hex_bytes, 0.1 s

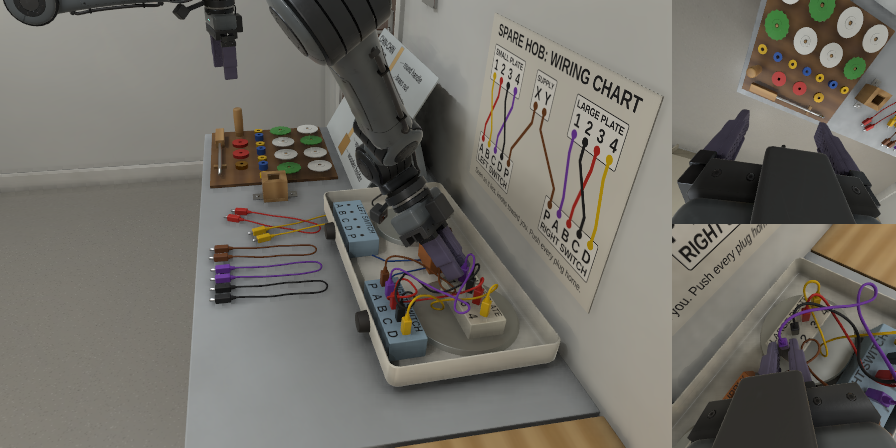R 195 516 686, 57 73 -38, -55 0 -83, 17. L -253 374 1256, 0 100 0, 40 0 -91, 94. Base. Camera 589, 1 54 84, 100 -1 0

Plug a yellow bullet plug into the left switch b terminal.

8137FF763800800800B9F800800800800800800000800800800
